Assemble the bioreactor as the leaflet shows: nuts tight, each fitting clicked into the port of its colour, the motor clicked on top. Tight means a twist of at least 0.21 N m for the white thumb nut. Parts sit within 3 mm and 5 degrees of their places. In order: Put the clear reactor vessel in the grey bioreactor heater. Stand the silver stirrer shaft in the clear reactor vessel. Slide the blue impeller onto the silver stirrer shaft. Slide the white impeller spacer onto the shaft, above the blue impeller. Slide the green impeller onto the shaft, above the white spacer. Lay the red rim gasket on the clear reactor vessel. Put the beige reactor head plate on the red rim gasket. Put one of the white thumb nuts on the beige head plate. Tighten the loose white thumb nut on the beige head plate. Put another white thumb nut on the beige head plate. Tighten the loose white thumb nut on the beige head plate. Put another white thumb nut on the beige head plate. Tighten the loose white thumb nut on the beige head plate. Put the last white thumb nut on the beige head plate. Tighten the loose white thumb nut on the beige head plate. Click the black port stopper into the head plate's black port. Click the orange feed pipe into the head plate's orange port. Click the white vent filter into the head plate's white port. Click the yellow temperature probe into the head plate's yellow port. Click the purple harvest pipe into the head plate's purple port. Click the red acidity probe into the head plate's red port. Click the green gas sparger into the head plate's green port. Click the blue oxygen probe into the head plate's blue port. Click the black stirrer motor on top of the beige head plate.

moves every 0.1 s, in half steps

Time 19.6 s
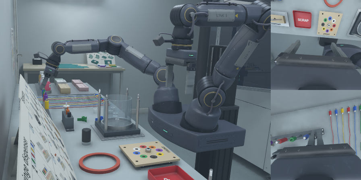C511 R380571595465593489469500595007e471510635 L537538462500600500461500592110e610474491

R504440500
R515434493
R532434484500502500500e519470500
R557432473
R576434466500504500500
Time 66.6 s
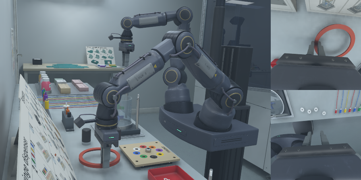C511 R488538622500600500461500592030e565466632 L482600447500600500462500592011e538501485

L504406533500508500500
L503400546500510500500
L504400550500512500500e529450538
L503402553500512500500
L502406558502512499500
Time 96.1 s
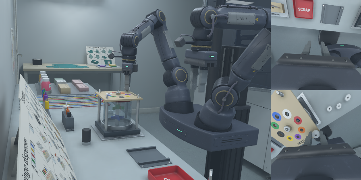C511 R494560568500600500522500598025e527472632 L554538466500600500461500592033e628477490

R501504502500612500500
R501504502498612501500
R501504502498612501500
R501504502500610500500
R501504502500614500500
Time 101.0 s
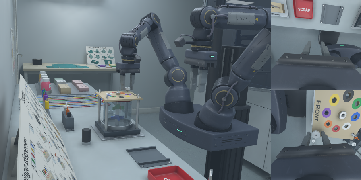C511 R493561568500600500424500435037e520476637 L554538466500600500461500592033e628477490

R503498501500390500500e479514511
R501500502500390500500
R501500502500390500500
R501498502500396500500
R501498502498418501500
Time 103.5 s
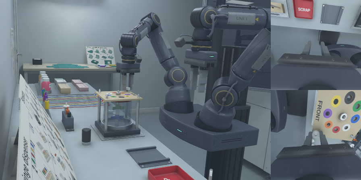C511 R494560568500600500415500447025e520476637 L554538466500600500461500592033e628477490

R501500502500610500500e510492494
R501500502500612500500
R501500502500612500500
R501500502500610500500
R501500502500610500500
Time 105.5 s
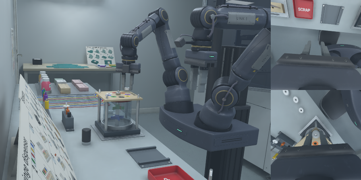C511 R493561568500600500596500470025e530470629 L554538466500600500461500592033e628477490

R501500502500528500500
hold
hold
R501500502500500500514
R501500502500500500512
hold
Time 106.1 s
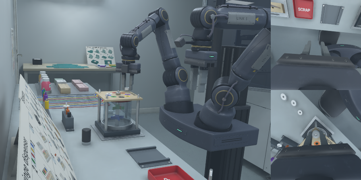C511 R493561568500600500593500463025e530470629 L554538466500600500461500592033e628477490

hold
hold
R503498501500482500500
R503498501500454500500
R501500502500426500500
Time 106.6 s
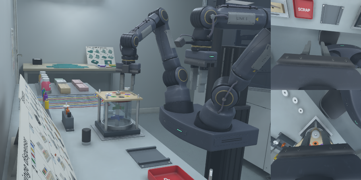C511 R494561568500600500598500478037e530470629 L554538466500600500461500592033e628477490

R501500502500404500500
R501498502500394500500e490506511
R501498502500390500500
R501500502500388500500
R503500501500390500500
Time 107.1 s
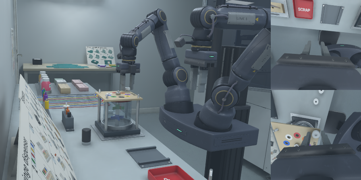C511 R493561568500600500573500569037e528471631 L554538466500600500461500592033e628477490

R501500502500390500500
R501498502500388500500
R501498502500390500500
R501498502500388500500
R502500503500390500500
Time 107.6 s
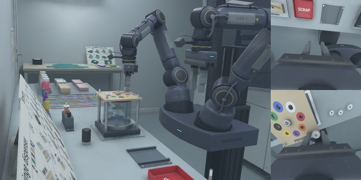C511 R493561568500600500479500598037e526472632 L554538466500600500461500592033e628477490

R501500502500390500500e485508510
R501500502500390500500
R501498502500390500500
R503498501500390500500
R503498501500390500500
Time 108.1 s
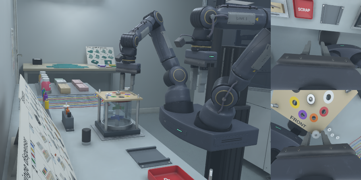C511 R493561568500600500405500532037e523474635 L554538466500600500461500592033e628477490

R501500502500390500500
R501500502500392500500
R501500502500390500500e483512511
R501498502501390502500
R501498502500390500500
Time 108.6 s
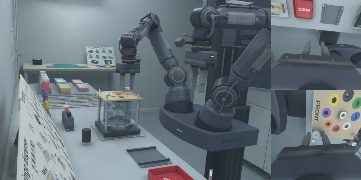C511 R493561568500600500417500444037e520477637 L554538466500600500461500592033e628477490

R501498502500388500500
R502500503500390500500e478516514
R504500502500388500500
R503500501500406500500
R501500502500430500500
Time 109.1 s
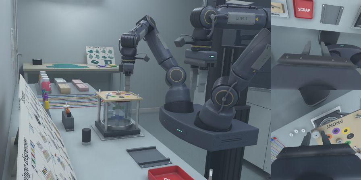C511 R493561568500600500513500401037e514481640 L554538466500600500461500592033e628477490

R501498502498458501500
R501498502498484501500
hold
hold
R503500501500502500463
hold
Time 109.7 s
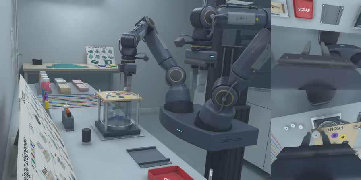C511 R493561568500600500532500405037e513482641 L554538466500600500461500592033e628477490

hold
hold
hold
hold
R501498502500506500500
R501498502500532500500
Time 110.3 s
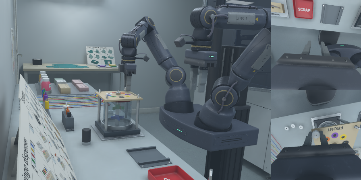C511 R493561568500600500530500405026e513482641 L554538466500600500461500592033e628477490

R501498502500560500500
R503498501500586500500
R503498501500602500500
R503498501500610500500e517488489
R503498501500610500500
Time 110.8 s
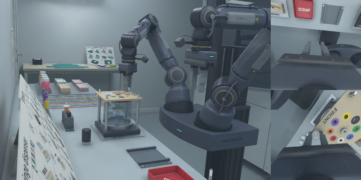C511 R493561568500600500451500413026e518478638 L554538466500600500461500592033e628477490

R503498501500608500500
R503498501500610500500
R501498502500608500500
R501498502500610500500
R501498502500608500500
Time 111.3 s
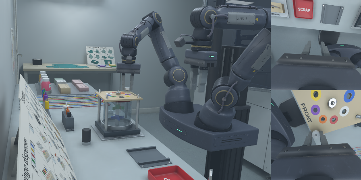C511 R493561568500600500400500497026e523475635 L554538466500600500461500592033e628477490

R501498502500608500500
R501498502500610500500
R501498502500610500500
R501498502500610500500e505498497
R501498502498608501500
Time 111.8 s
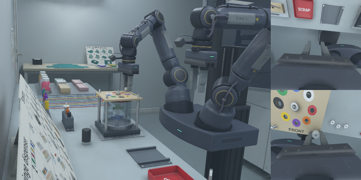C511 R494561568500600500446500584026e525473633 L554538466500600500461500592033e628477490

R501498502500608500500
R501498502500610500500
R501498502500612500500
R501498502500610500500
R501498502500608500500
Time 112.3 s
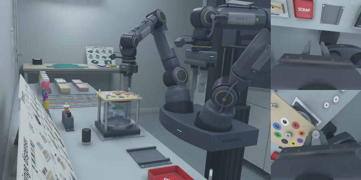C511 R494561568500600500535500594026e528472631 L554538466500600500461500592033e628477490

R501498502501610502500
R501498502501608502500
R501498502500610500500
R501498502498612501500
R501498502498606501500
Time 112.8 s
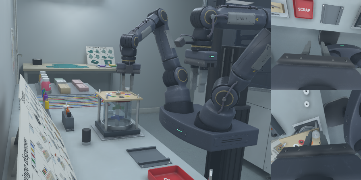C511 R493561568500600500600500508026e530471630 L554538466500600500461500592033e628477490

R501498502500582500500
R501498502500558500500
R501498502500530500500
hold
hold
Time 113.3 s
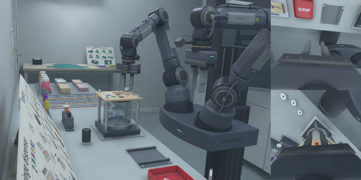C511 R493561568500600500593500463026e530470629 L554538466500600500461500592033e628477490

R501498502500500500515
R501498502500500500511
hold
hold
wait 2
R503500501500494500500
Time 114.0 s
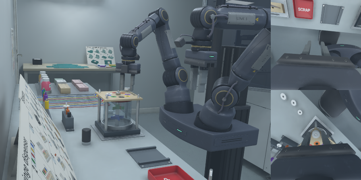C511 R493561568500600500593500464037e530470629 L554538466500600500461500592033e628477490

R503500501500468500500
R501500502500440500500e491504508
R502498503500414500500
R502498503500396500500
R501498502500390500500
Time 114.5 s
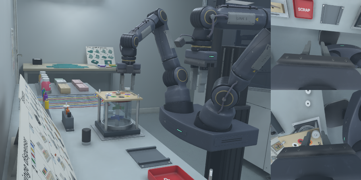C511 R494561568500600500594500534037e529471630 L554538466500600500461500592033e628477490

R501500502500392500500
R501500502500390500500
R501500502500390500500
R501498502500392500500
R503498501500388500500
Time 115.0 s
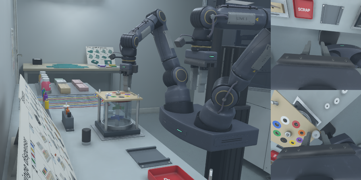C511 R493561568500600500520500598037e527472631 L554538466500600500461500592033e628477490

R503498501500390500500
R501500502500390500500e488506510
R501500502500388500500
R501498502500390500500
R501498502500388500500
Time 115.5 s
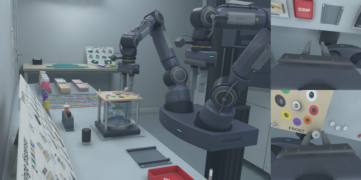C511 R493561568500600500426500567037e525473634 L554538466500600500461500592033e628477490

R501498502500390500500
R501498502500390500500
R501498502500390500500
R501500502500392500500e483512511
R504500502500392500500
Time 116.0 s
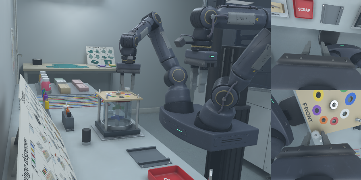C511 R493561568500600500404500471037e522475636 L554538466500600500461500592033e628477490

R502498503501392502500
R501498502501390502500
R503500501500390500500
R501500502500388500500e477516512
R501498502500390500500
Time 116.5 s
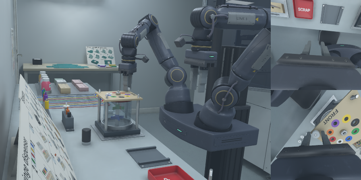C511 R493561568500600500477500403037e517478638 L554538466500600500461500592033e628477490

R501498502500396500500
R501498502500420500500
R503500501500444500500
R503500501500470500500
hold
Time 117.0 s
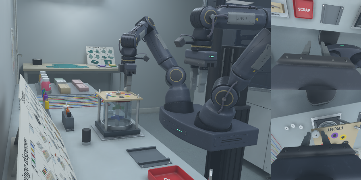C511 R493561568500600500532500405037e513482640 L554538466500600500461500592033e628477490

hold
R501498502500502500463
hold
hold
hold
hold
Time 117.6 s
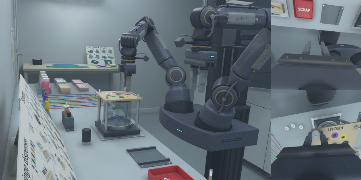C511 R493561568500600500531500405026e513482640 L554538466500600500461500592033e628477490

R503500501498518501500
R503500501498546501500
R503500501500574500500
R503500501500596500500
R503500501500606500500
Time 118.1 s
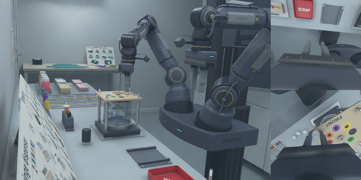C511 R493561568500600500482500402026e517479639 L554538466500600500461500592033e628477490

R503500501500612500500e516488492
R503500501500610500500
R503500501500610500500
R503500501498610501500
R503500501498610501500
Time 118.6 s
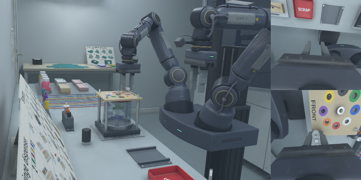C511 R493561568500600500406500466026e521475636 L554538466500600500461500592033e628477490

R502500499500610500500
R502500499500610500500
R502500499500608500500
R502500499498608501500
R500500500498610501500
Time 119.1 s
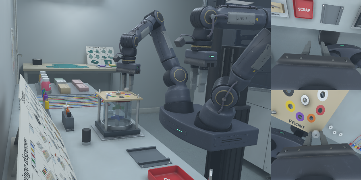C511 R494561568500600500422500563026e525473633 L554538466500600500461500592033e628477490

R500500500500612500500e504498495
R500500500500610500500
R500500500500612500500
R500500500500610500500
R500500500500612500500
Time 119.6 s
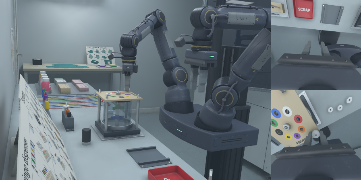C511 R494561568500600500515500599026e527472632 L554538466500600500461500592033e628477490

R501500502500610500500
R501500502500612500500
R501500502500612500500
R501500502500610500500
R501500502500608500500
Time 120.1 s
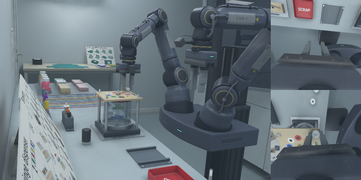C511 R494561568500600500592500539026e529471630 L554538466500600500461500592033e628477490

R501500502500612500500
R501500502500596500500
R501500502500572500500
R501500502500544500500
hold
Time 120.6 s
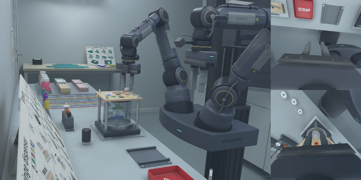C511 R493561568500600500593500464026e531470629 L554538466500600500461500592033e628477490

hold
R501500502500500500515
R501500502500500500511
hold
hold
hold
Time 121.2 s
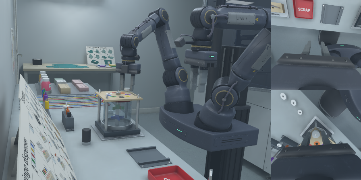C511 R493561568500600500593500463037e531470629 L554538466500600500461500592033e628477490

hold
hold
R503498501500482500500e493502504
R501498502500454500500
R502500503500428500500
R502500503500408500500
